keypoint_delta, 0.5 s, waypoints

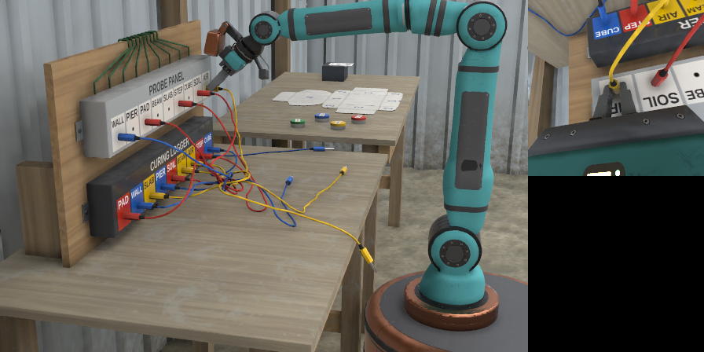R -144 382 2072, -67 72 16, -24 0 -97, 15. Camera 637, 0 30 95, 100 1 0

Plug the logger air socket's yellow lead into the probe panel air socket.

R501500499510500545488500454
